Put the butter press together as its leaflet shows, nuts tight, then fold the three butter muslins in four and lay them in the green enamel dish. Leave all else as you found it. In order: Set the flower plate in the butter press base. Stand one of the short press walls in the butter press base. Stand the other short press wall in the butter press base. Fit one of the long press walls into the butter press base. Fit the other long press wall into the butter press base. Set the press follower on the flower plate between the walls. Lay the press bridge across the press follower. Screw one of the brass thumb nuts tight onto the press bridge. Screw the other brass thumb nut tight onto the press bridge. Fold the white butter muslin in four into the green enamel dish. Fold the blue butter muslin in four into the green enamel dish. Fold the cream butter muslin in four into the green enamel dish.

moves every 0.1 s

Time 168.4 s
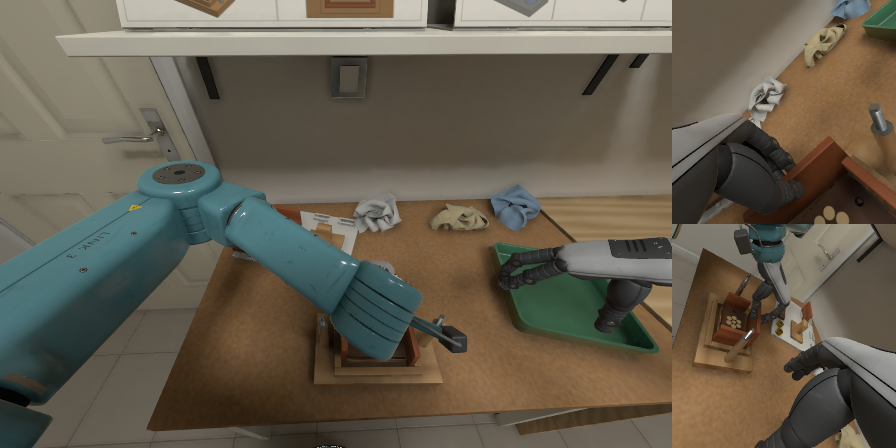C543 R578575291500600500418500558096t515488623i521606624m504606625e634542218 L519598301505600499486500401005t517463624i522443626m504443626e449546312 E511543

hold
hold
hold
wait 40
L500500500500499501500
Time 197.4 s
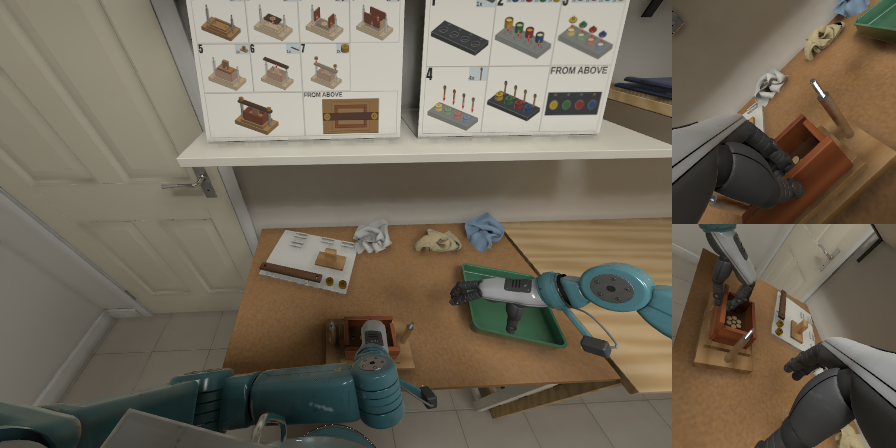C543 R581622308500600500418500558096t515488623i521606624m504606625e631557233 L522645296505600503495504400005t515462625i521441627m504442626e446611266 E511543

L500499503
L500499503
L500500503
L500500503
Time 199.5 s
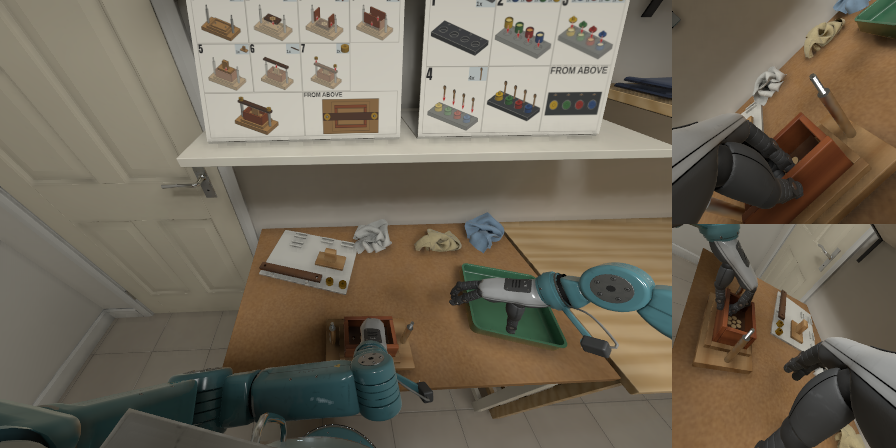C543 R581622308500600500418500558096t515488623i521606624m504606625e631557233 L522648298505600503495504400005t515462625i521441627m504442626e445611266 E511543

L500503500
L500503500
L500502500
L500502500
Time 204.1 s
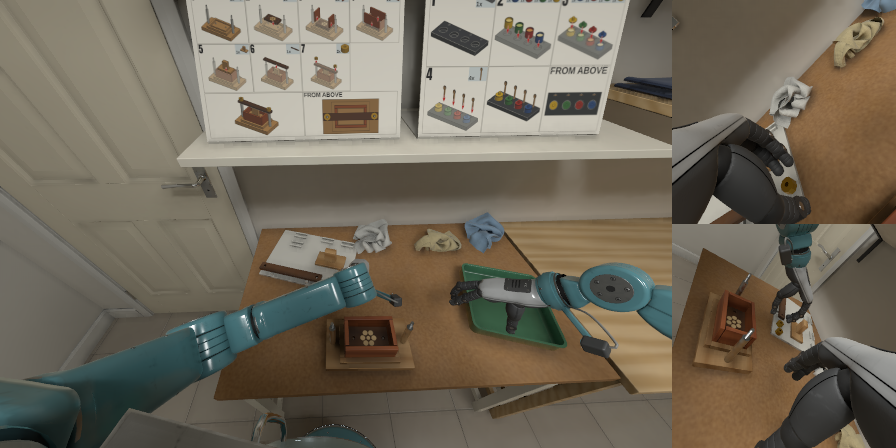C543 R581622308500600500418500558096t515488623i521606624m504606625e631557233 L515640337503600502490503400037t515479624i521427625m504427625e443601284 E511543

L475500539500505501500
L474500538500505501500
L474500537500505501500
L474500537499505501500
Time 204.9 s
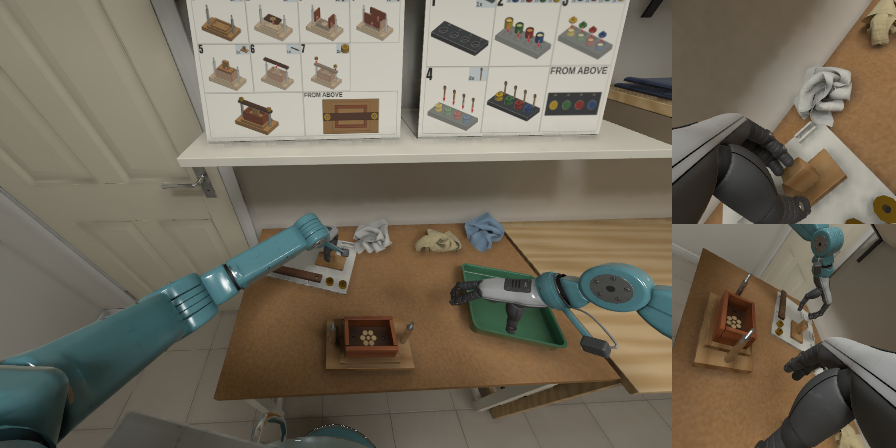C543 R581622308500600500418500558096t515488623i521606624m504606625e631557233 L493641370500600500476500403037t515479624i521427625m504427625e433591296 E511543

L498510530
L504511522
L505508516
L503504509
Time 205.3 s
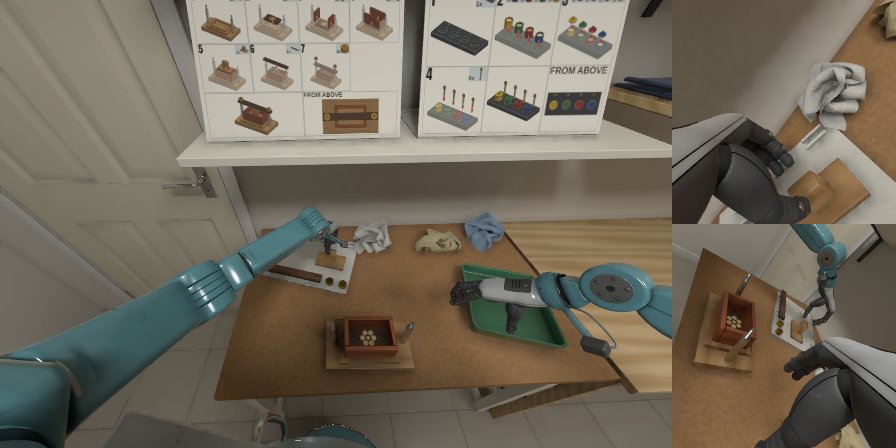C543 R581622308500600500418500558096t515488623i521606624m504606625e631557233 L495645378500600500475500403037t515479624i521427625m504427625e440587300 E511543

hold
hold
hold
L499503500
L499507500
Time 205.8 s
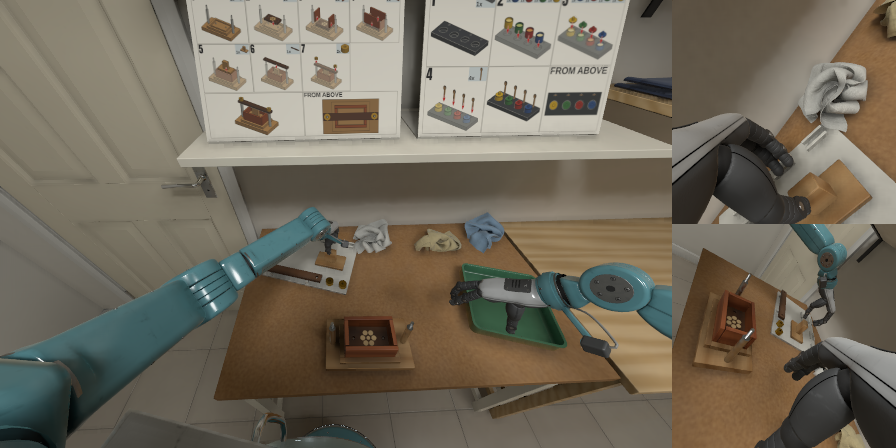C543 R581622308500600500418500558096t515488623i521606624m504606625e631557233 L494645379500600501475501403037t515479624i521427625m504427625e441587300 E511543

L500510500
L500512500
L500513500499501500500
L500512499
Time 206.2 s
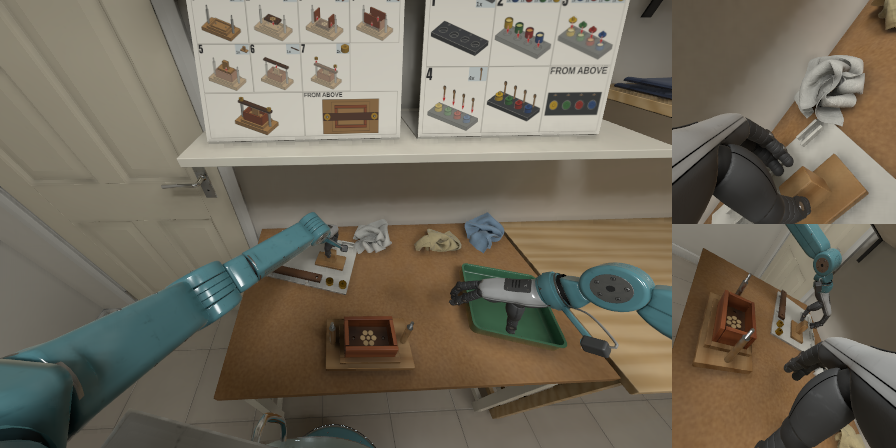C543 R581622308500600500418500558096t515488623i521606624m504606625e631557233 L494650379500600500475500403037t515479624i521427625m504427625e443587299 E511543

L500509500500500500500
L499507500
hold
hold
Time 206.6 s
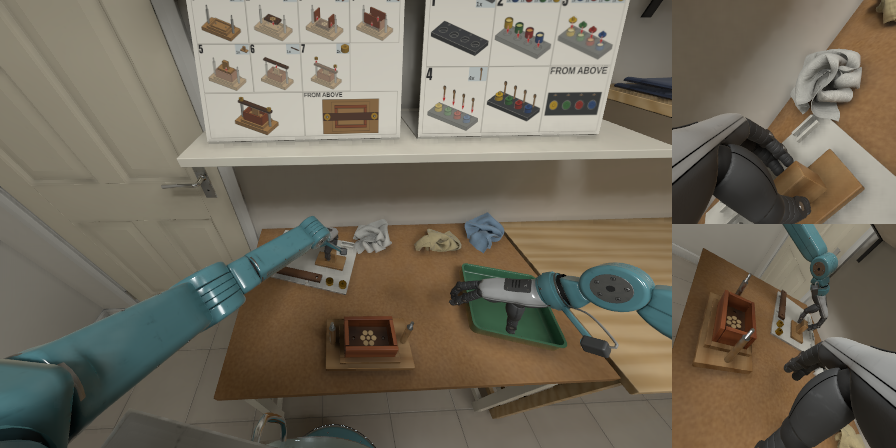C543 R581622308500600500418500558096t515488623i521606624m504606625e631557233 L494653379500600500475500403037t515479624i521427625m504427625e445587299 E511543

hold
Lt501491501i500505501m500506501
hold
Lt501490500i500505501m500506500
Lt501493499i500506500m500506499
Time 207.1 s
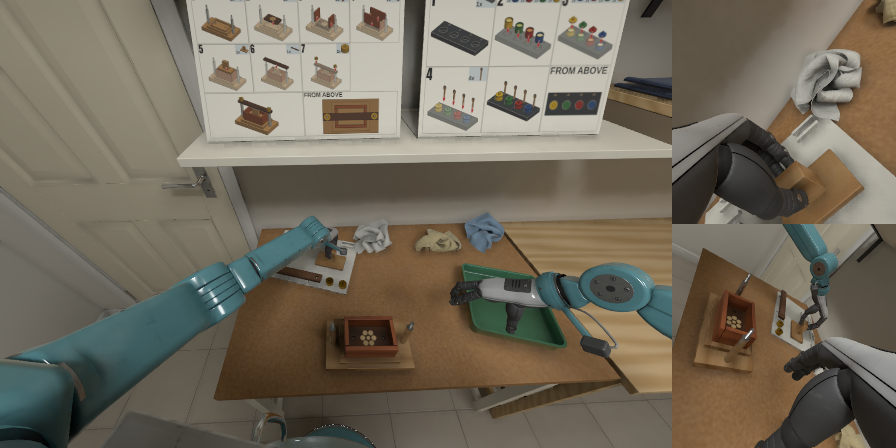C543 R581622308500600500418500558096t515488623i521606624m504606625e631557233 L494653379500600500475500403024t516471625i521432626m504433626e445587299 E511543

Lt500495499i500507499m500505499
Lt500495499i500507499m500505499
Lt500492499i500507499m500507499
Lt500489497m500508498
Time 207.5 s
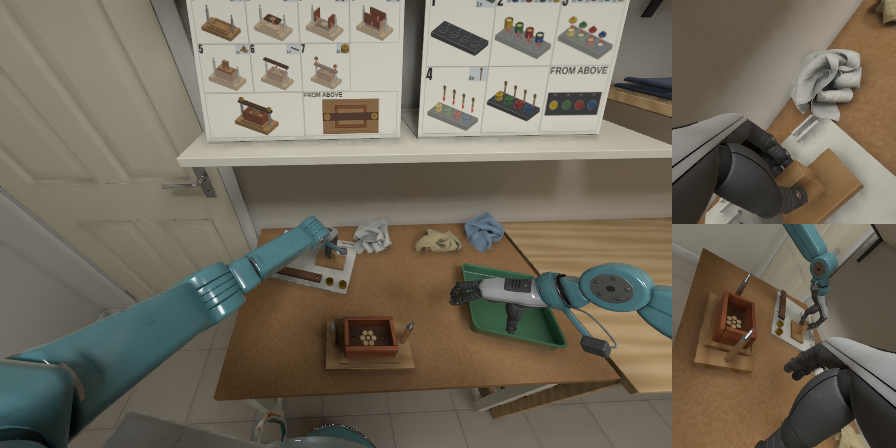C543 R581622308500600500418500558096t515488623i521606624m504606625e631557233 L494653379500600500475500403018t516470625i522436626m504437626e445587299 E511543

Lt500487497i499506499m500508498
Lt499486497m500508497
Lt499485496m500508496
hold
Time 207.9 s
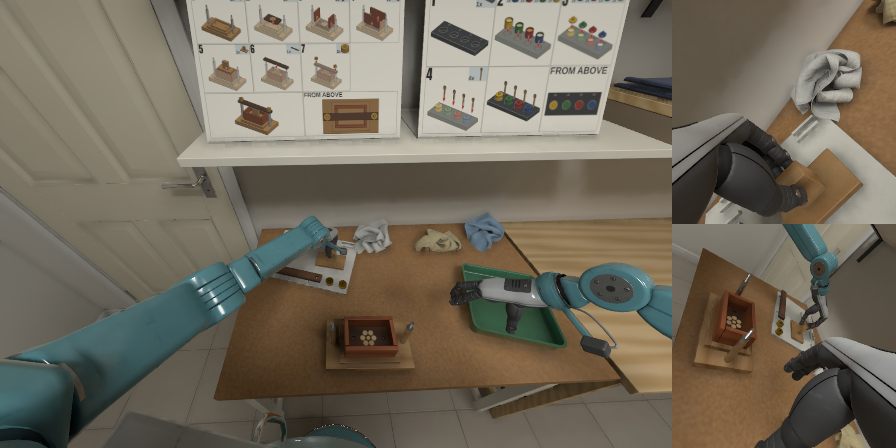C543 R581622308500600500418500558096t515488623i521606624m504606625e631557233 L494653379500600500475500403017t516469626i521436627m504438626e445587299 E511543

L500499500
L500494500
L501486500e492496503
L503477497
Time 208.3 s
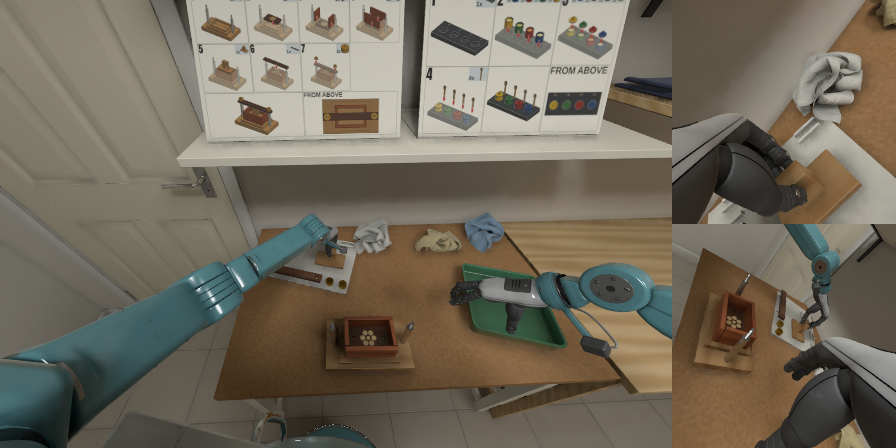C543 R581622308500600500418500558096t515488623i521606624m504606625e631557233 L494651379500600500475500403017t516469625i521436627m503438626e443587300 E511543

L505472493500498500500
L511475483500496500500
L517480475500495500500
L522485469500494500500
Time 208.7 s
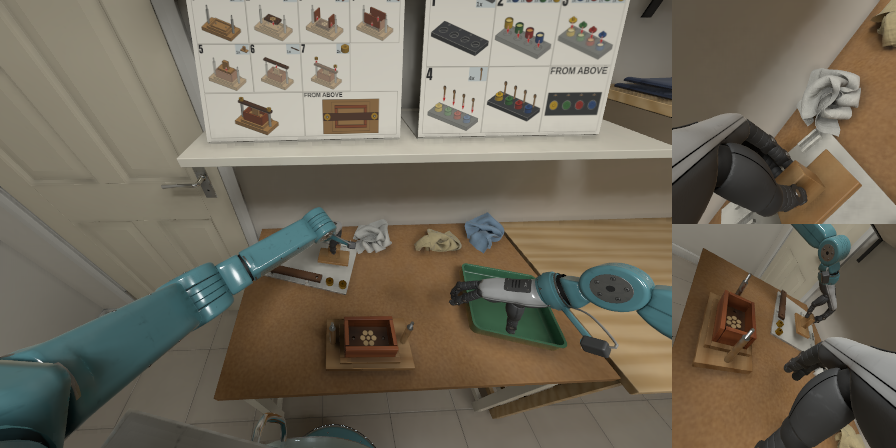C543 R581622308500600500418500558096t515488623i521606624m504606625e631557233 L499640372500600500480500402017t516469625i521436627m503438626e439588299 E511543

L523488468499494500500
L523489468499494500500
L522490468500494500500
L522490467500494500500e512506494
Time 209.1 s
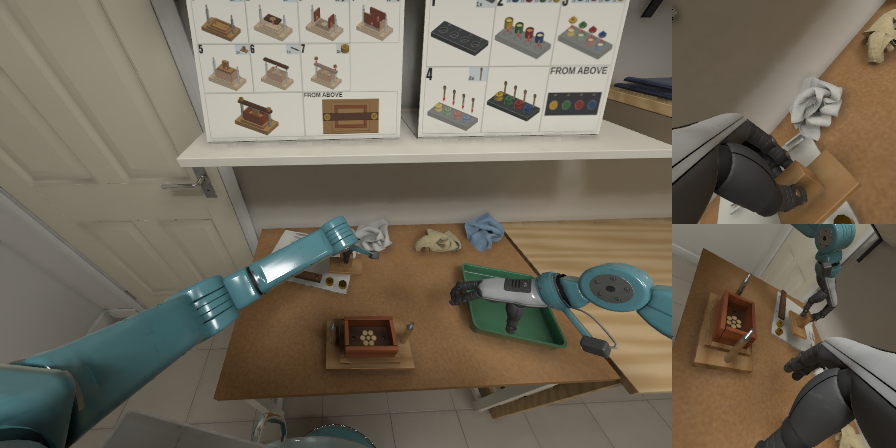C543 R581622308500600500418500558096t515488623i521606624m504606625e631557233 L508635358500600500489500401017t516469625i521436627m503438626e443592295 E511543

L522490466499494500500
L520490466499494500500
L518492465500495501500
L515494463500496501500
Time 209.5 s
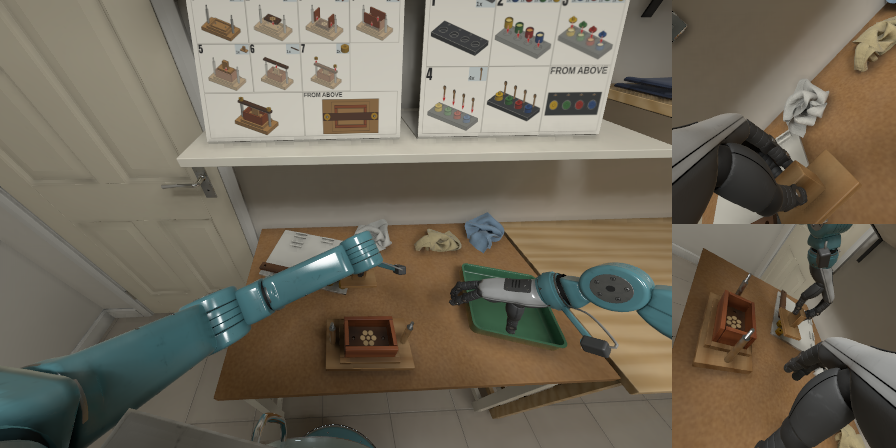C543 R581622308500600500418500558096t515488623i521606624m504606625e631557233 L517631344500600500497500400017t516469625i521436627m503438626e449595291 E511543

L512495461500497500500
L508496460500498500500
L506497460499499500500e503509488
L503499460499499500500e501508488
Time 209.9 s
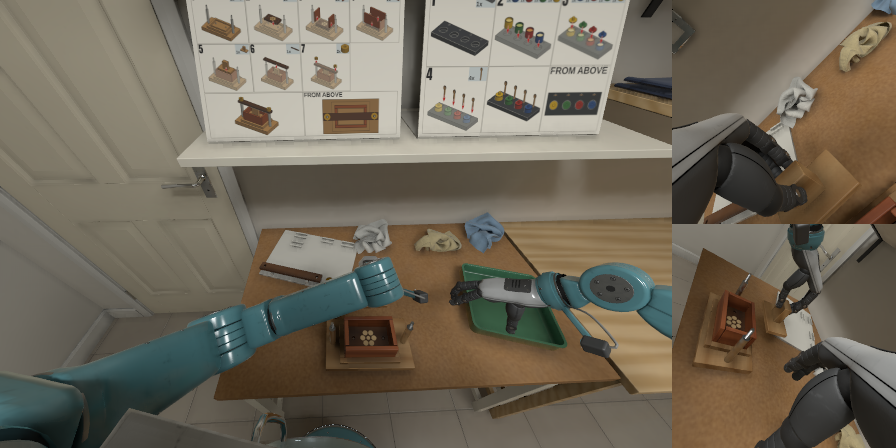C543 R581622308500600500418500558096t515488623i521606624m504606625e631557233 L521630327500600500501500400017t516469625i521436627m503438626e452599286 E511543

L501500461e500509487
L500501465
L501501471
L501503479
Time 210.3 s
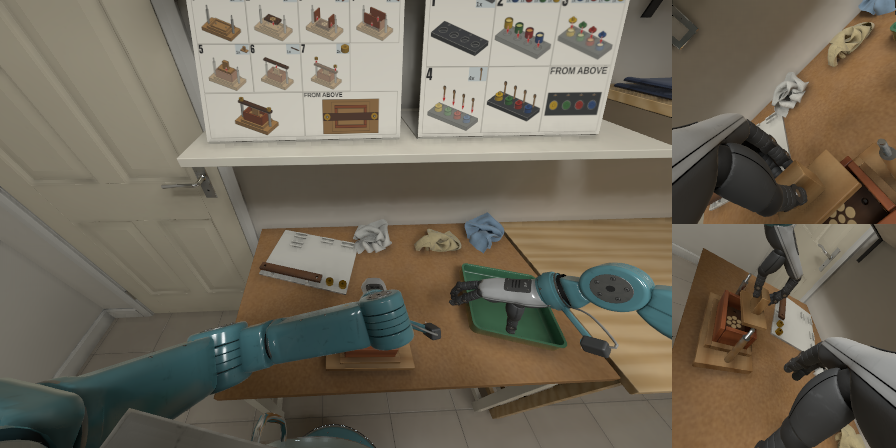C543 R581622308500600500418500558096t515488623i521606624m504606625e631557233 L521630312500600500501500400017t516469625i521436627m503438626e452603280 E511543

L500505486
L500503492
hold
hold
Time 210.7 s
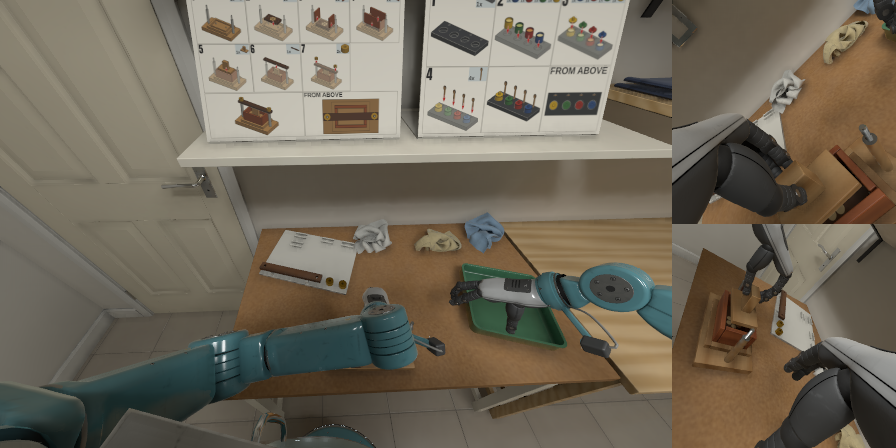C543 R581622308500600500418500558096t515488623i521606624m504606625e631557233 L521631308500600500501500400017t516469625i521436627m503438626e452604278 E511543

hold
L500501501500501500500
L500501500500502500500
L500502500500503500500
L501502500500503500500
